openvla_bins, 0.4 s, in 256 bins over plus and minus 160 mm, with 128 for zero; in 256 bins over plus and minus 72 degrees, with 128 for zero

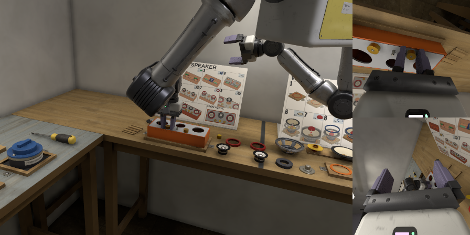R 224 -277 1157, -88 -3 47, 34 65 68, 94. L -33 29 1116, -7 93 37, -96 -16 22, 27. Base. Camera 519, 7 -93 -37

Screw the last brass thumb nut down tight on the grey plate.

128 128 128 128 128 128 255 128 128 128 128 128 128 37 128 128 128
